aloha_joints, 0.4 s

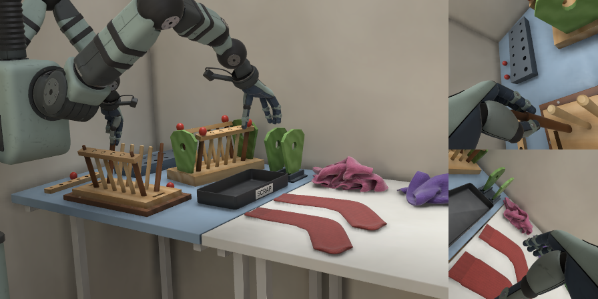R joints 164 49 12 111 39 -7 -42, 503 -358 252, -1 0 -100, 100 0 -1, 81, tips 13 -10 103, 18 89 104, 3 90 105, -11 90 102. L joints 147 -6 24 122 36 -15 48, 429 171 154, -24 -1 -97, -74 -65 19, 8, tips 13 -26 104, 20 -46 106, 5 -48 106, -8 -36 47. Torso joints 724. Base. Camera -658 -1449 531, 67 71 -21, 72 -70 -4
[2.561, -0.107, 0.415, 2.134, 0.634, -0.264, 0.831, 0.10, 0.013, -0.026, 0.104, 0.020, -0.046, 0.106, 0.005, -0.048, 0.106, -0.008, -0.036, 0.047, 2.859, 0.863, 0.214, 1.938, 0.673, -0.121, -0.729, 1.00, 0.013, -0.010, 0.103, 0.018, 0.089, 0.104, 0.003, 0.090, 0.105, -0.011, 0.090, 0.102, 0.724, 0.000, 0.000, 0.000]

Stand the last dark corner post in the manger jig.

[2.537, -0.122, 0.417, 2.144, 0.635, -0.229, 0.849, 0.00, 0.014, -0.037, 0.102, 0.019, -0.040, 0.104, 0.005, -0.042, 0.103, -0.008, -0.036, 0.047, 2.859, 0.864, 0.214, 1.938, 0.673, -0.121, -0.729, 1.00, 0.013, -0.010, 0.103, 0.018, 0.089, 0.104, 0.003, 0.090, 0.105, -0.011, 0.090, 0.102, 0.724, 0.000, 0.000, 0.000]
